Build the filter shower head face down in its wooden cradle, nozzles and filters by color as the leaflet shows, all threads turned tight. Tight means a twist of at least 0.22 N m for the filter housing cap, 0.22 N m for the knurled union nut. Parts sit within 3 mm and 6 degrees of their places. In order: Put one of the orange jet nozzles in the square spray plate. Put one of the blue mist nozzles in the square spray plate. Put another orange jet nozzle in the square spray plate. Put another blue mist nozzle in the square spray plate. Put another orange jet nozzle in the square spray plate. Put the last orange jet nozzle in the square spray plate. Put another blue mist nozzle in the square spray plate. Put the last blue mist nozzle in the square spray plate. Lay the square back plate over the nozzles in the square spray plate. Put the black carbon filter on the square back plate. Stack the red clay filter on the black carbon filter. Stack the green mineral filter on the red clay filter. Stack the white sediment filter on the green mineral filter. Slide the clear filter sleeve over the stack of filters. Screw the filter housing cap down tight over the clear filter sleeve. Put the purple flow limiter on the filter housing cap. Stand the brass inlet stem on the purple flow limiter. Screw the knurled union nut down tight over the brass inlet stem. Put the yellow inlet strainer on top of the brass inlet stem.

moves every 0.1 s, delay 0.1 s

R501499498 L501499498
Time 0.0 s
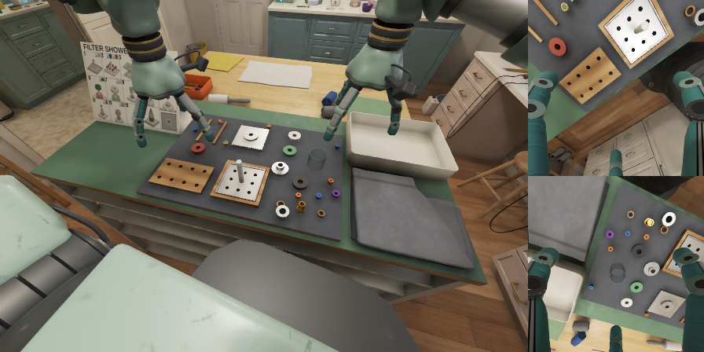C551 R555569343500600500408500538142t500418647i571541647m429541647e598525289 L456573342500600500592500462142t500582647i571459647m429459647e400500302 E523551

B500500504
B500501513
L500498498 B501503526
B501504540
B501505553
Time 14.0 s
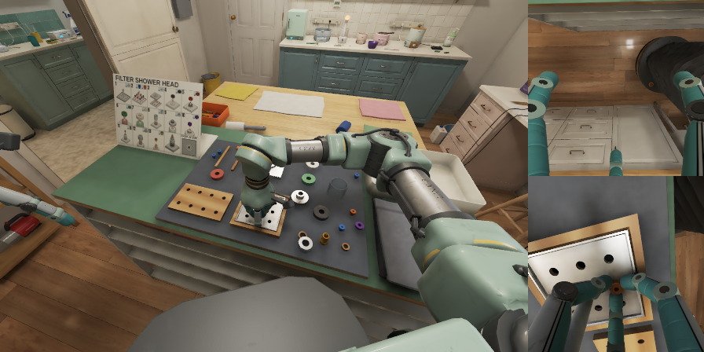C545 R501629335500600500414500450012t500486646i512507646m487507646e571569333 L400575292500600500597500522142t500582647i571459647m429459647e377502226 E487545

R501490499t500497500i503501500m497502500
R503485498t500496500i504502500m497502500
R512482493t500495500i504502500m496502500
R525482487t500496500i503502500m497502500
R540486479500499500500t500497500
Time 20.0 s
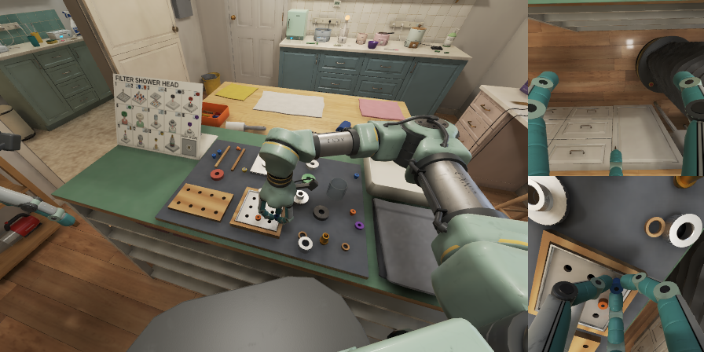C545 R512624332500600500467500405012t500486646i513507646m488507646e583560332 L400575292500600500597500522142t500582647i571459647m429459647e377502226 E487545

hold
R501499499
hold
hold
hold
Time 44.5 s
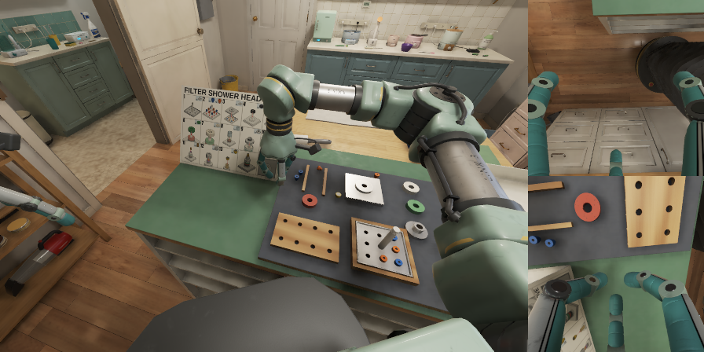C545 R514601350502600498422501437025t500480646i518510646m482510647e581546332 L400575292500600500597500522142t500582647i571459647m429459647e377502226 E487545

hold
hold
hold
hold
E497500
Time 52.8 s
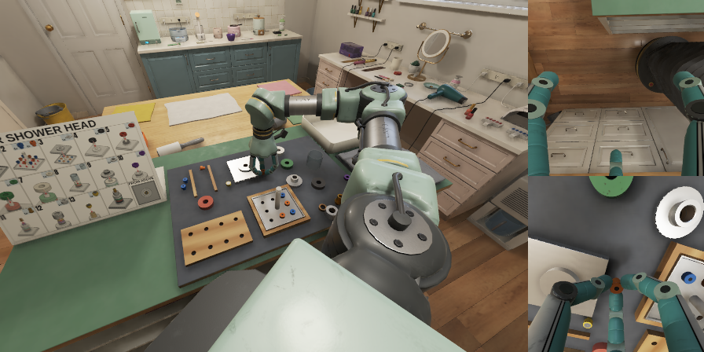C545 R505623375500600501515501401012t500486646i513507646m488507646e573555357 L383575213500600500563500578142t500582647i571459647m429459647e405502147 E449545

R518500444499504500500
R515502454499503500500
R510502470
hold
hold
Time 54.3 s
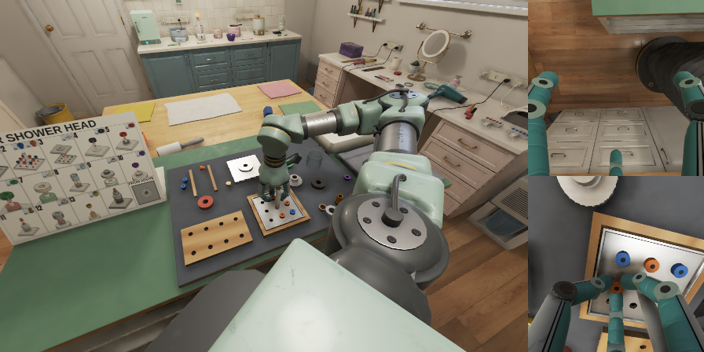C545 R512629352500600500510500401012t500486646i513507646m488507646e581557352 L383575213500600500563500578142t500582647i571459647m429459647e405502147 E449545

hold
hold
R500498499t500506497i493496496m508496496
R500497499t500502499i497498499m503498499
R500496499t500499500i501500500m499500500
R501495499t500498500i502501500m498501500
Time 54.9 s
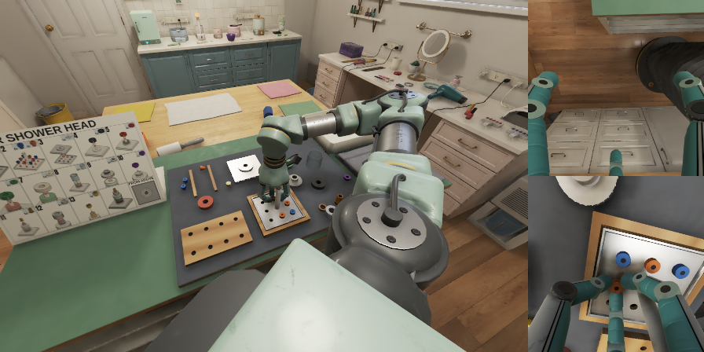C545 R512629352500600500510500401013t500486646i514507646m488507647e581557353 L383575213500600500563500578142t500582647i571459647m429459647e405502147 E449545

R501490499t500497500i503502500m497502500
R499486500501501500500t500496500i504502500m496502500
R488487507501502500500t500495500i504503500m495503500
R475491514501503500500i502502500e474497515
R460496523501505500500e458497521
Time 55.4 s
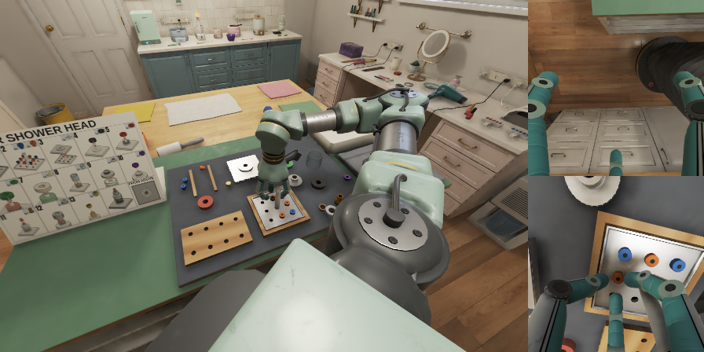C545 R510625353500600500509500400024t500480646i518510646m483510647e581556353 L383575213500600500563500578142t500582647i571459647m429459647e405502148 E449545

R451497528501506500500
R446498531501507500500
R444498531501507501500
R444498531501507501500
R444498531502506501500
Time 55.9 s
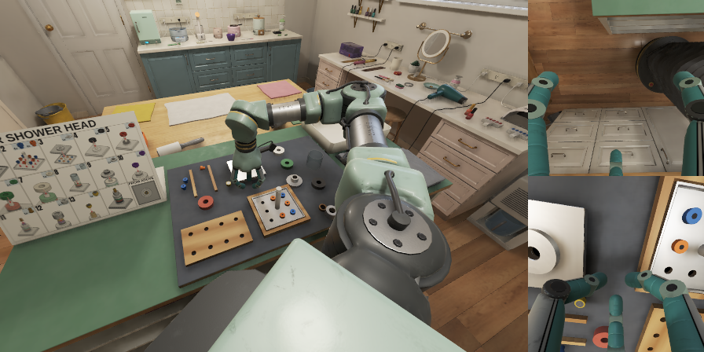C545 R490625365500600501500501400026t500479646i518511646m481511647e562556361 L383575213500600500563500578142t500582647i571459647m429459647e406502147 E449545

R445498531502506501500
R444498532502506501500
R444498532502507501500
R444499532502507501500
R445499531502507501500
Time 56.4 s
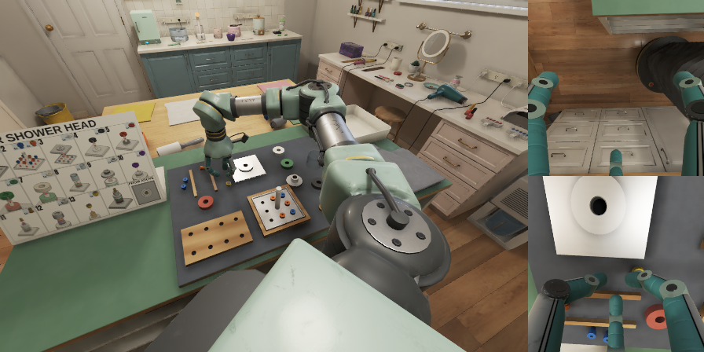C545 R466624378499600502491502400026t500479646i518511646m481511647e538556364 L383575213500600500563500578142t500582647i571459647m429459647e406502147 E449545

R447499530501507501500
R453500527501506501500
R461501522501505501500
R475502514
hold
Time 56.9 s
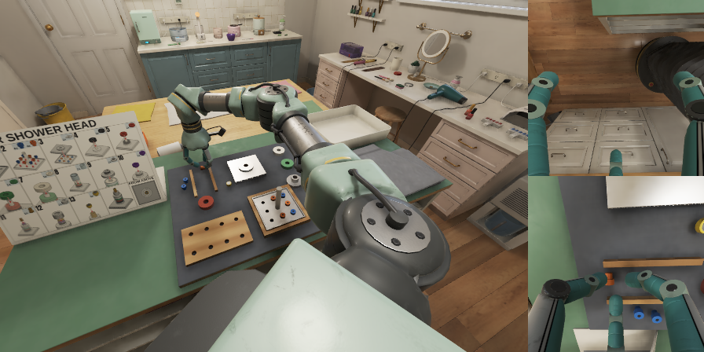C545 R446625390499600503482503402026t500479646i518511646m481511647e514557361 L383575213500600500563500578142t500582647i571459647m429459647e406502147 E449545

hold
hold
hold
hold
hold
hold
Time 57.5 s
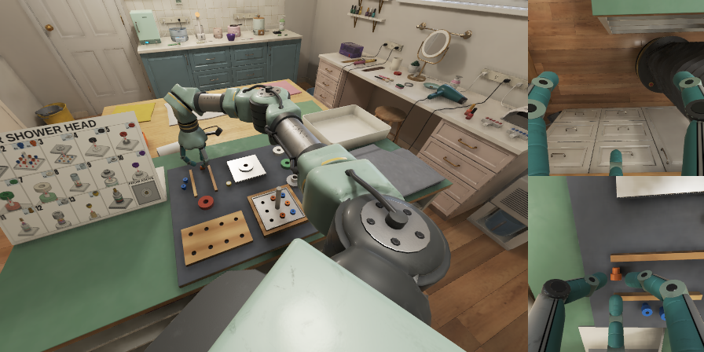C545 R444625391499600504482504402026t500479646i518511646m481511647e510558360 L383575213500600500563500578142t500582647i571459647m429459647e406502147 E449545

R501499500
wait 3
R502502500498500504500
R502507500496500507500
R503511501493500510500
R503513501493500510500
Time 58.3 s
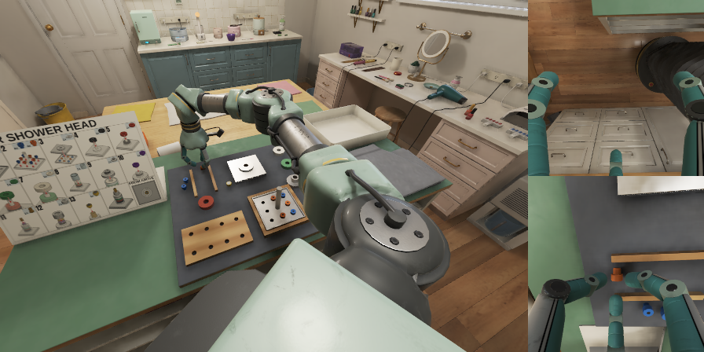C545 R445627391494600501482500402026t500479646i518511646m481511647e512559361 L383575213500600500563500578142t500582647i571459647m429459647e406502147 E449545

R503512501495500508500
R502512500497500505500
hold
hold
hold
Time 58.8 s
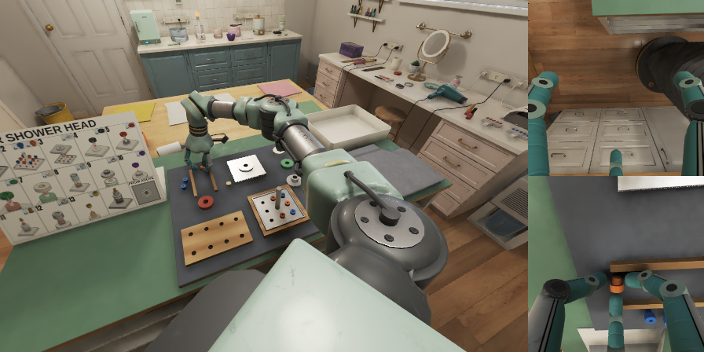C545 R444632391486599495482493402026t500479646i518511646m481511647e515564361 L383575213500600500563500578142t500582647i571459647m429459647e406502147 E449545

hold
R502499499
hold
Rt500504500i497498500m505497500
R502499499
hold
R502499499t500504500i496498500m505497499
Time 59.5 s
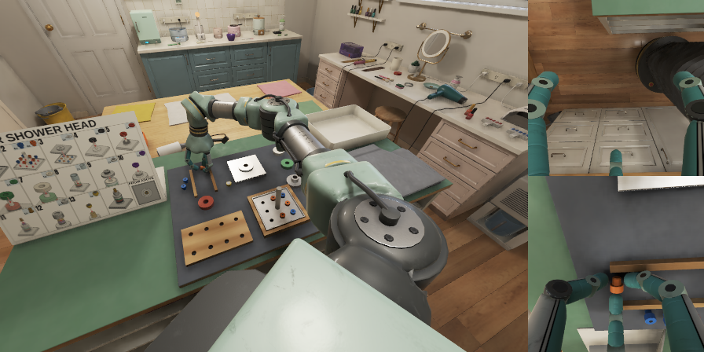C545 R445632392486599495482493402021t500482646i517510646m484509647e515564361 L383575213500600500563500578142t500582647i571459647m429459647e406502147 E449545

R502499499t500504501m505497500
Rt500504500i497498500
Rt500505500i496498500m504498500
Rt500502499i500499500m501499499
R502498498t500504498i496497498m506497497
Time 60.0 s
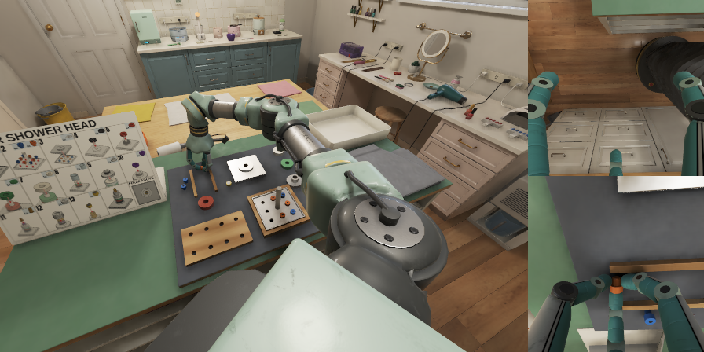C545 R445632392486599495482493402012t500486647i513508647m489506647e516564361 L383575213500600500563500578142t500582647i571459647m429459647e406502147 E449545

R501497498t500507496i492495495m510494494
R501493499t500506497i492496496m509495495
R501488499
R505482494
R513477486
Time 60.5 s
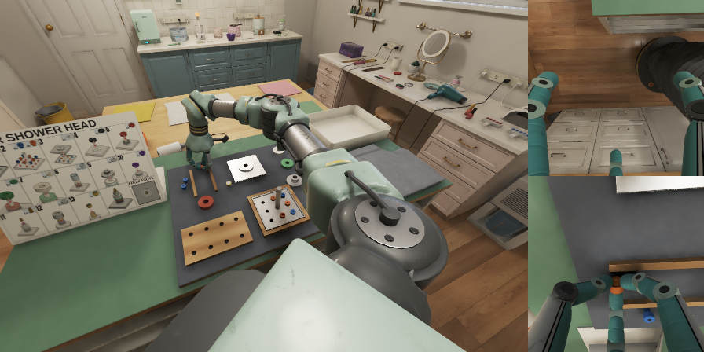C545 R445631391486599495482493402010t500487646i513507646m490506647e516564361 L383575213500600500563500578142t500582647i571459647m429459647e406502147 E449545

R524478473i492497496
R535484460e548489507
R542492451
R546499447t500506497i491497496m509494495
R547504445t500507497i490496495m510493494
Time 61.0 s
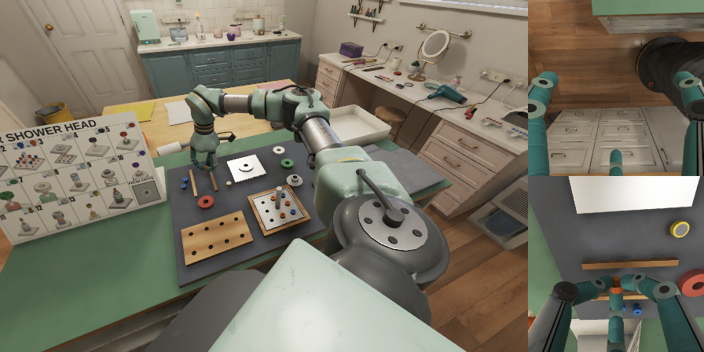C545 R454624381486599496482493402010t500487646i513507646m490506647e531559364 L383575213500600500563500578142t500582647i571459647m429459647e406502147 E449545

R547508445t500508496i489495494m511493493
R543512450
R536516458
R525517471
R514515483t500505498i493498497m508495496
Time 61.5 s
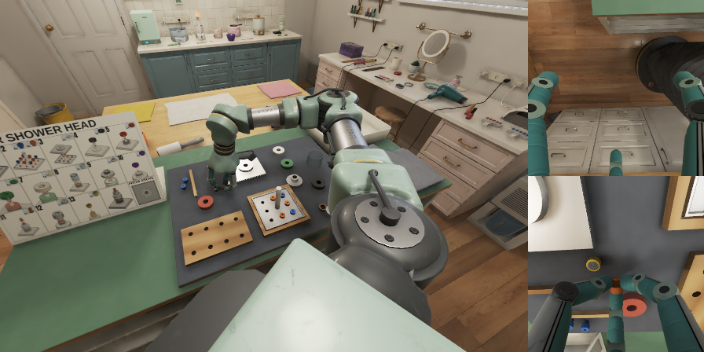C545 R472628360485599496482493402010t500487646i512507646m490506646e551561363 L383575213500600500563500578142t500582647i571459647m429459647e406502147 E449545

R506509493
hold
hold
hold
R501499499
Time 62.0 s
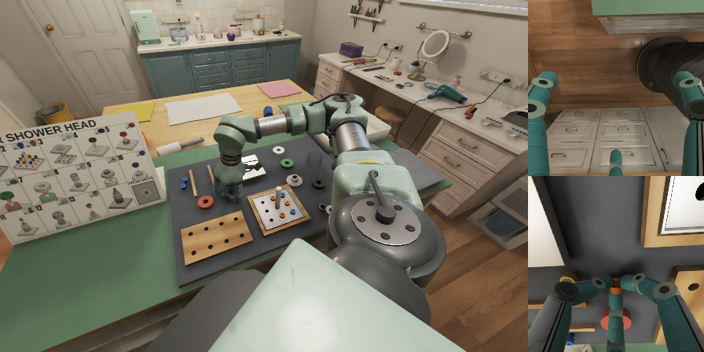C545 R476632356486599495482493402010t500487646i512507646m489506647e554563362 L383575213500600500563500578142t500582647i571459647m429459647e406502147 E449545

hold
Rt500504498i495498497m507496496
Rt500501499i498499499m502499499
Rt500499500i501500500m499500500
Rt500498500i502501500m498501500
Rt500497500i503502500m497502500
Rt500496500i504503500m496502500
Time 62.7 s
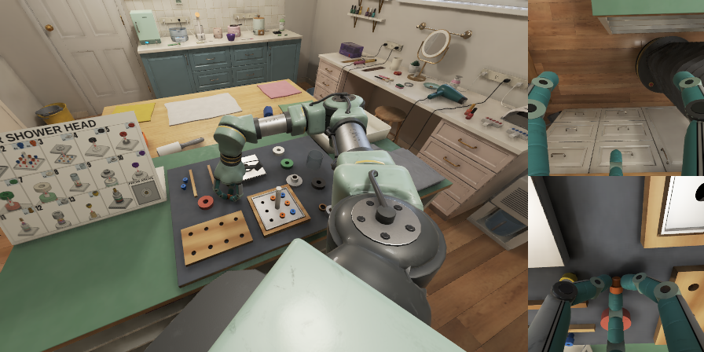C545 R476632356486599495482493402013t500485647i513508646m488507647e554563362 L383575213500600500563500578142t500582647i571459647m429459647e406502147 E449545

Rt500490500i508505501m490506500
hold
hold
Rm497502500
hold
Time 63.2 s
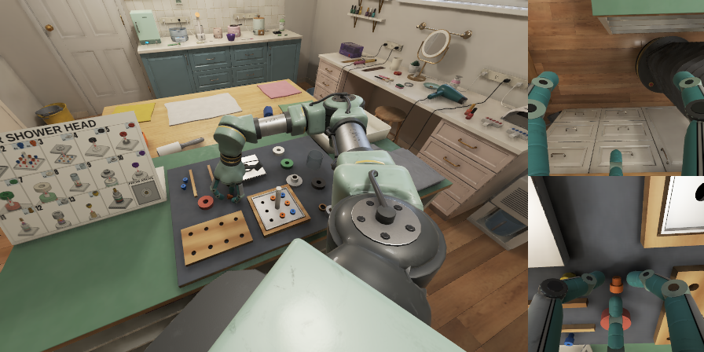C545 R476632356486599495482493402033t500475646i521512647m478512647e554563362 L383575213500600500563500578142t500582647i571459647m429459647e406502147 E449545

R500498499i502500500
R500497499
R500496499
R501494500
R502491500500500499500i499500500
R504488500501500497500
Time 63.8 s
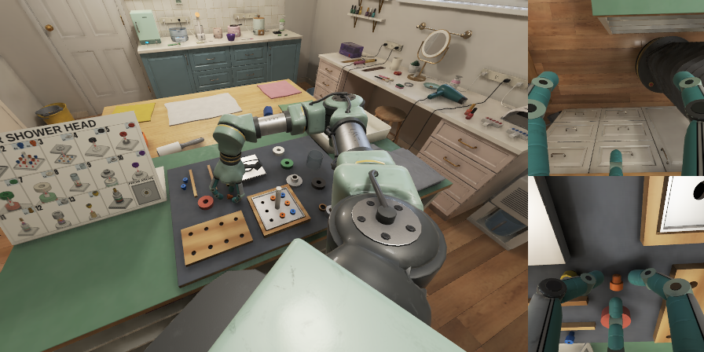C545 R476631356486599495482493402035t500475646i523513647m478513647e554563362 L383575213500600500563500578142t500582647i571459647m429459647e406502147 E449545

R506488500502500494500
R508489501503500491500
R509493502504501490500
R509496502504501490500
R507498501
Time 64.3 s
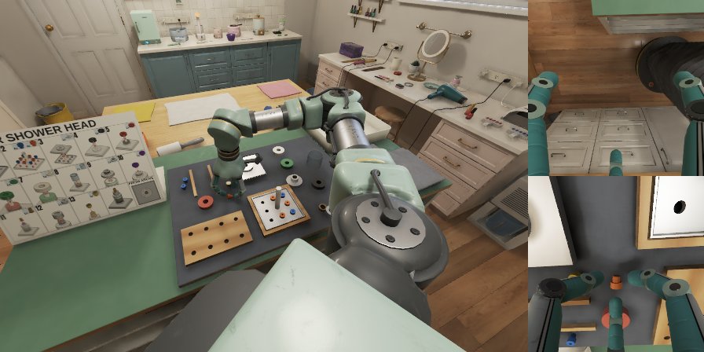C545 R478627357495600498481498402035t500475646i522513647m477513647e551560363 L383575213500600500563500578142t500582647i571459647m429459647e406502147 E449545

R504499500501500496500
hold
R501499500
hold
hold
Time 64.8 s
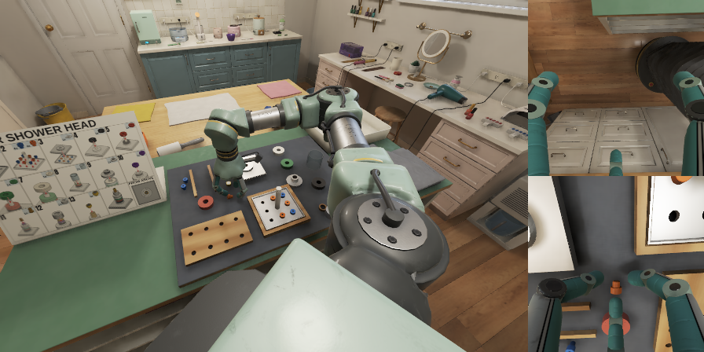C545 R480627357500600500481500402035t500475646i522513647m477513647e549559363 L383575213500600500563500578142t500582647i571459647m429459647e406502147 E449545

R501499501500492500500
R500500502500485500500
R500500504500478500500
R500501504500478500500
R500502503500483500500
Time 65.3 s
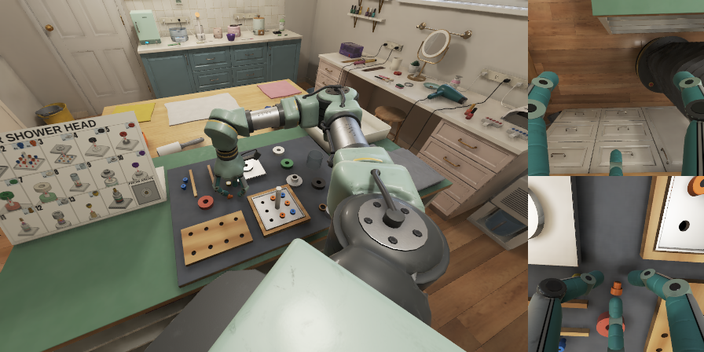C545 R480628358500600500497500400035t500475646i522513647m477513647e549559363 L383575213500600500563500578142t500582647i571459647m429459647e406502147 E449545

R501502501
R502501500
R504499500
R505498501m501500500
R506497501
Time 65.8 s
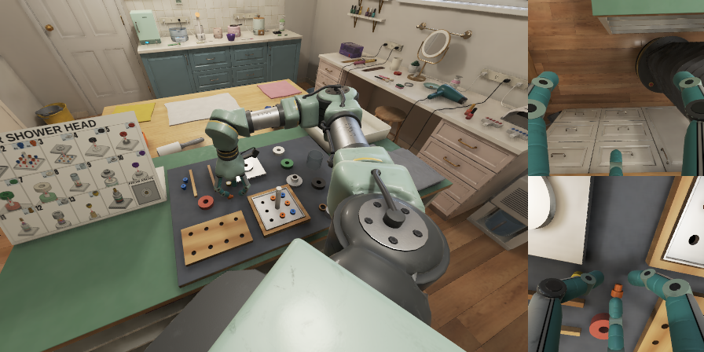C545 R480628359500600500508500400035t500475646i522513647m477513647e549559363 L383575213500600500563500578142t500582647i571459647m429459647e406502147 E449545

R506497501
R506498501m501499499
R506499501
R506499501
R506499500
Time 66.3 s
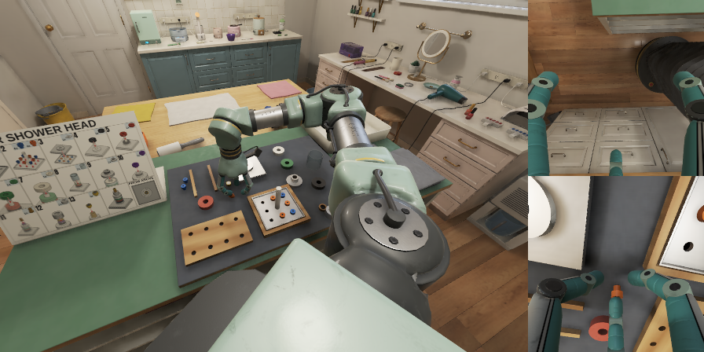C545 R482628360500600500508500400034t500475646i522513647m478512646e551558363 L383575213500600500563500578142t500582647i571459647m429459647e406502147 E449545

R506499500
R506499500m500501501
R505500501
R505500501
R505501501
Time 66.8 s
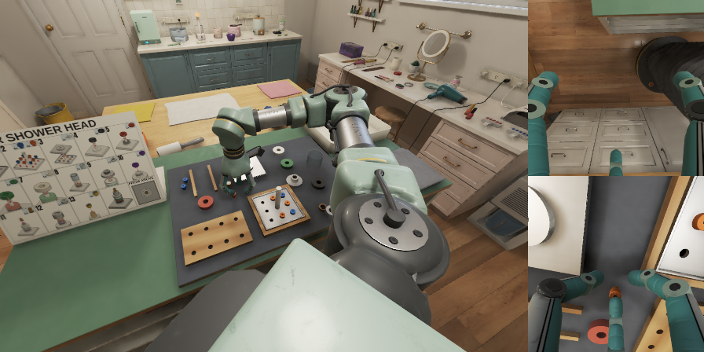C545 R484628361500600500508500400035t500475646i522513647m478513647e554558363 L383575213500600500563500578142t500582647i571459647m429459647e406502147 E449545

R504499500
R503497499
R500492498
R495487496
R487487491
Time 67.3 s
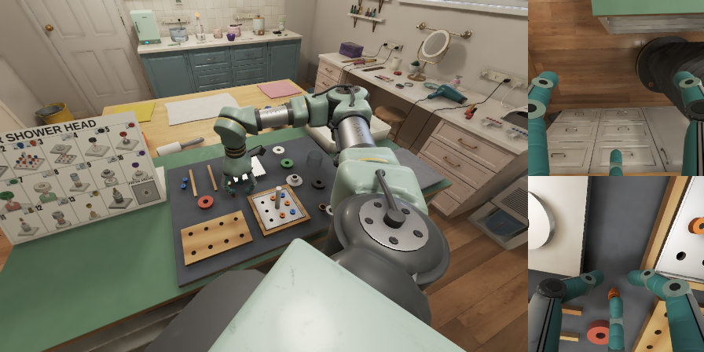C545 R485627361500600500508500400034t500475646i522513647m478513647e555558362 L383575213500600500563500578142t500582647i571459647m429459647e405502147 E449545

R481492486
R483496487
hold
hold
hold
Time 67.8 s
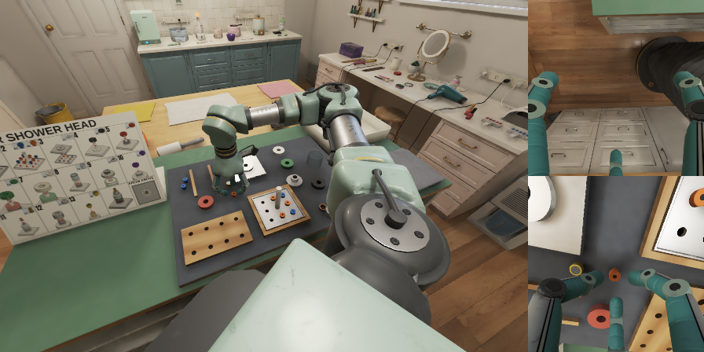C545 R479624357501600500508500400034t500475646i522513647m478513647e549557364 L383575213500600500563500578142t500582647i571459647m429459647e406502147 E449545

hold
R501503500500493501500t500501500i498499499m502498499
R501507501500486501500t500505499i494497498m507496498
R501511501500480500500t500501500i499499500m502499500e497501500
R501512501500479500500t500504499i496497499m505497498e497500501
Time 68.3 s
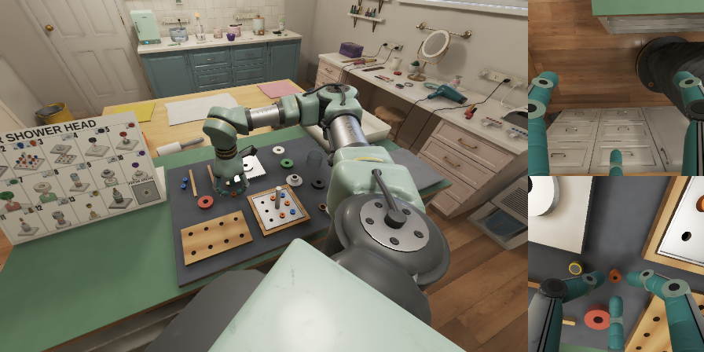C545 R479626357500600500517500401028t500477646i519511646m482511646e549558364 L383575213500600500563500578142t500582647i571459647m429459647e406502147 E449545

R501511500500484500500t500501501i500500501m499500501
R501510500t500502499i498499499m503498499
R501505499t500500501i501501501m498501501
hold
hold
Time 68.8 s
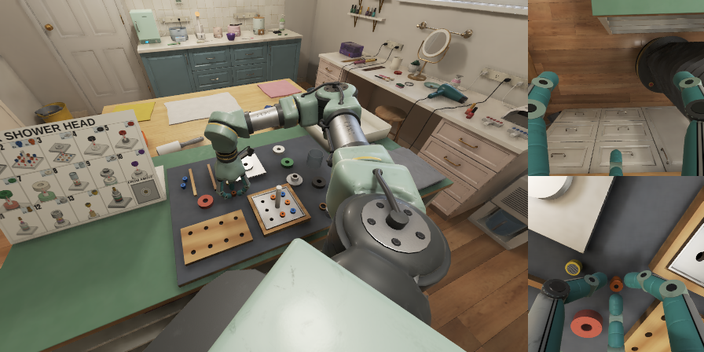C545 R479629357500600500534500406025t500479646i518510646m483510646e548557364 L383574213500600500563500578142t500582647i571459647m429459647e406501147 E449545

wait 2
R501500500t500506500i496498500m504498500
hold
Rt500506500i496497500
Rt500506500i496497500m504497500
Rt500506500i496497500m504497500
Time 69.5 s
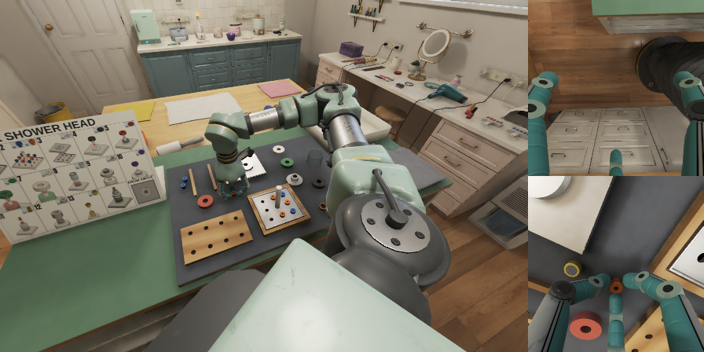C545 R479630358500600500533500406018t500484647i515509647m485509646e548557364 L383574213500600500563500578142t500582647i571459647m429459647e406501147 E449545

Rt500506500i495498500
R501496499t500503498i497498498m503498498
R502493499500498500500t500506496i493496496m507496496
R504487497500492500500t500509494i489493493m511494493
R507483495500484500500m511494494
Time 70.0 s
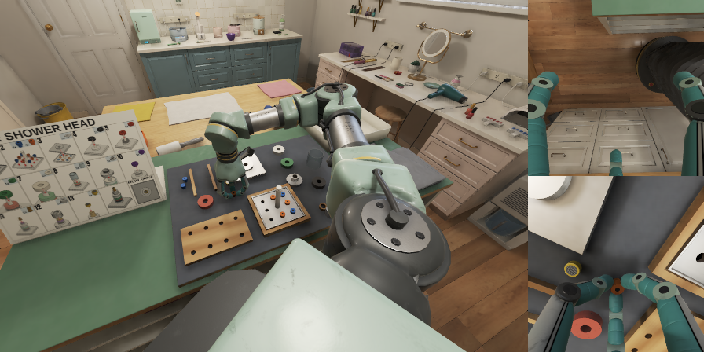C545 R479629358500600500534500406013t500487647i513508647m486508647e549557364 L383574213500600500563500578142t500582647i571459647m429459647e406501147 E449545

R512483492500478500500
R516485490500475500500t500508496
R518489489500474500500
R519491488500474500500
R521494487500475500500
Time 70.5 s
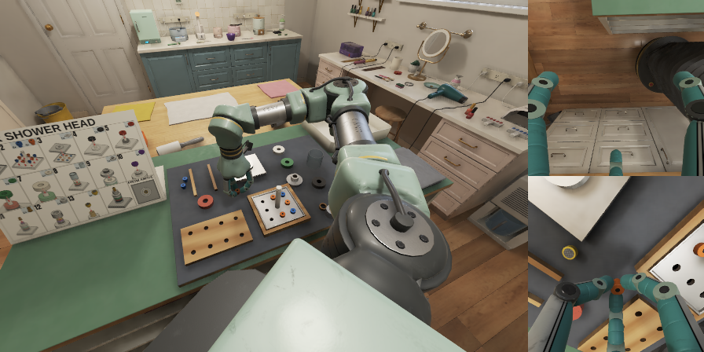C545 R484623355500600500559500419012t500488646i513507646m487508646e553554363 L383574213500600500563500578142t500582647i571459647m429459647e406501147 E449545

R521495487500475500500
R521497487500475500500
R521498487500475500500
R521498486500474500500
R521498487500475500500
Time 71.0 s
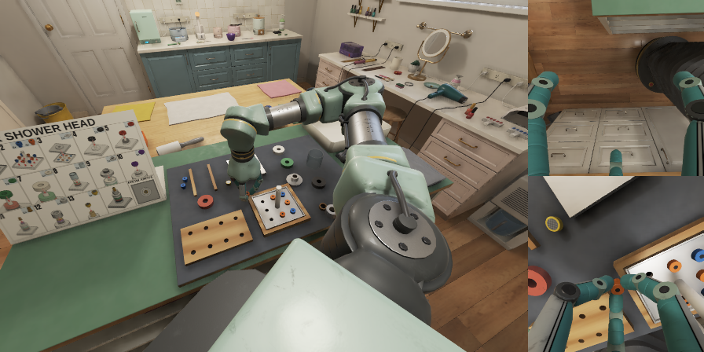C545 R492622350500600500583500445012t500488646i513507646m487508646e561553361 L383574213500600500563500578142t500582647i571459647m429459647e406501147 E449545

R521498487500474500500
R521499487500475500500
R521499486499474500500
R521500486499475500500
R521501487500475500500
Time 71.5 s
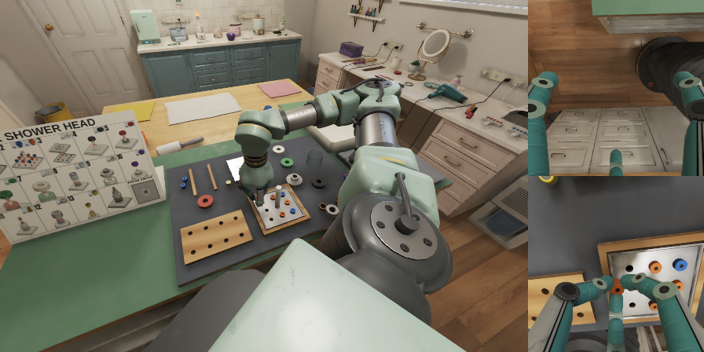C545 R500622345500600500598500478012t500488646i513507646m487508646e569553358 L383574213500600500563500578142t500582647i571459647m429459647e406501147 E449545

R520502488500476500500
R515501491500483500500
hold
R503499498500497500500m511495495
hold
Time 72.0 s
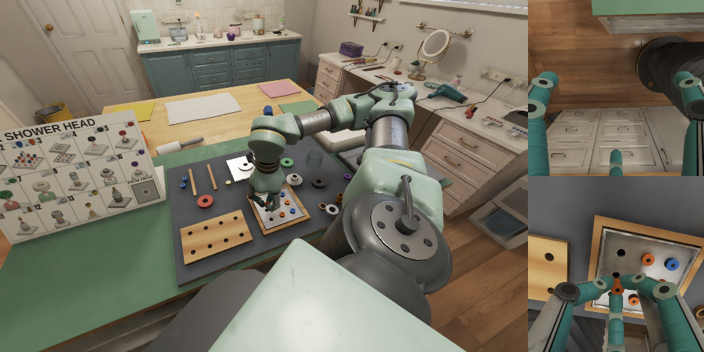C545 R507623341500600500600500507012t500488646i513507646m487508646e575554356 L383574213500600500563500578142t500582647i571459647m429459647e406501147 E449545

R500499499
hold
hold
R500505499
R499511499
R499515499
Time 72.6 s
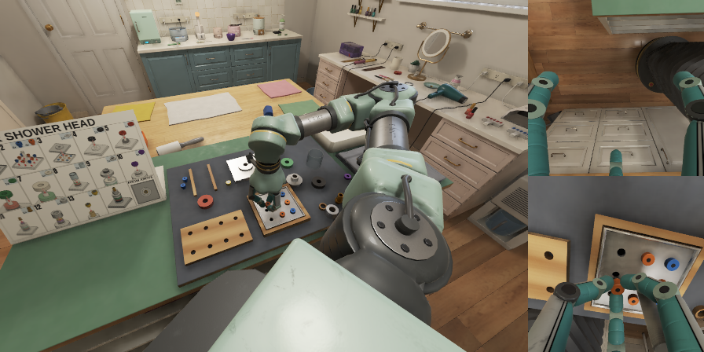C545 R507623341500600500600500508012t500488646i513507646m487508646e575554356 L383574213500600500563500578142t500582647i571459647m429459647e406501147 E449545

R500513499
hold
R501503500
hold
hold
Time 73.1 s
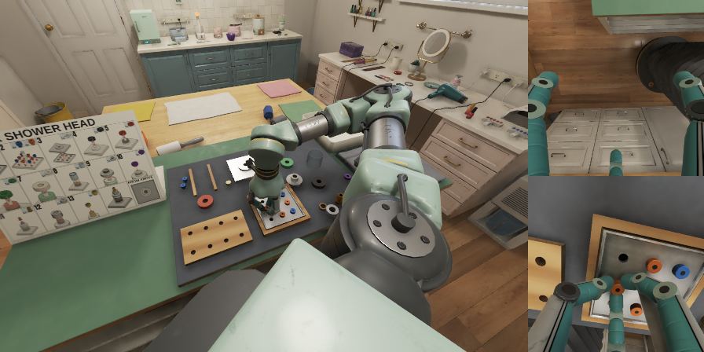C545 R507628341500600500600500508012t500488646i513507646m487508646e574555356 L383574213500600500563500578142t500582647i571459647m429459647e406501147 E449545

hold
R501498499t500505498i492495496m509496496
R501497499t500502500i497498499m503499499
R501496499t500499500i501500500m499500500
R500495499t500498500i502501500m498501500
R500491499t500497499i503502500m497502500
